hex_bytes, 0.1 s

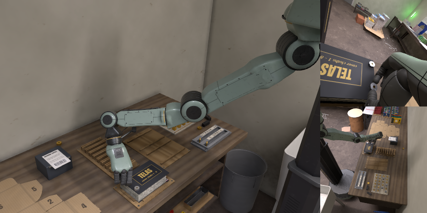R -118 849 897, 0 100 0, 37 0 -93, 8, tips 22 34 128, 24 72 131, 8 52 89, -13 49 79. Base. Camera 899, 2 48 88, 100 -3 0

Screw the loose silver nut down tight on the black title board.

800800800800800800FFF80082D7F280E7D77EF800800800800800800800800800
